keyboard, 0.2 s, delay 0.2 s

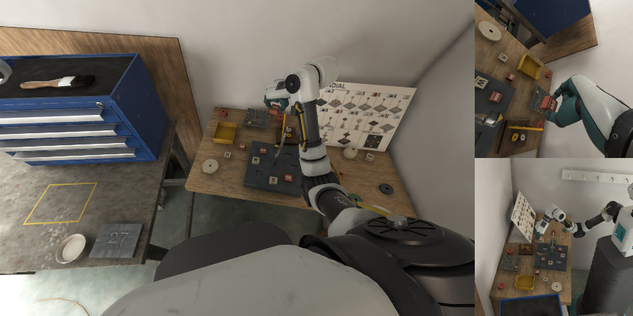R 146 410 519, 18 92 35, -89 0 45, 15, tips 15 26 124, 15 67 125, 7 45 63, -10 42 56, -22 42 51. Base. Camera 679, 0 82 57, 100 0 0

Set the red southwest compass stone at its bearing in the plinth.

> a19 f19 s36 q3 j2 x14
